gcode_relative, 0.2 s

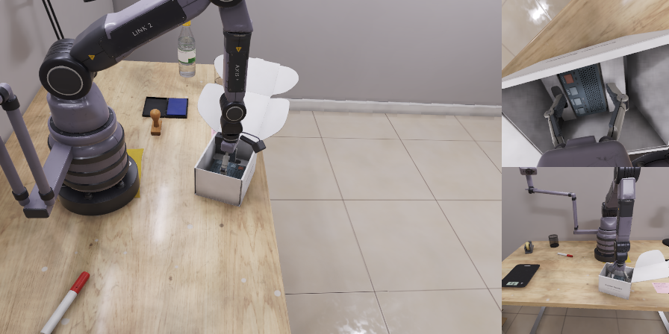R 338 27 927, -1 0 -100, -35 -94 0, 69. Camera 278 -722 1626, 12 73 -68, 99 -8 9

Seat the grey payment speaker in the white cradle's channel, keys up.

G91 G1 X0.0 Y0.0 Z9.8
